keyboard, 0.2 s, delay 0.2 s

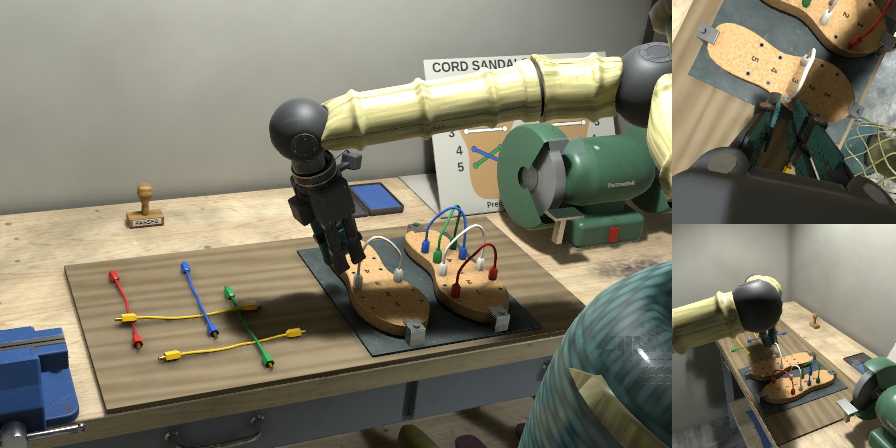R 67 697 1267, 33 92 21, 53 0 -85, 19. Camera 1652, 4 46 89, 100 -8 0

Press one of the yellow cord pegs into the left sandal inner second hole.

> a14 r12 s11 i2 q11 l2 z3
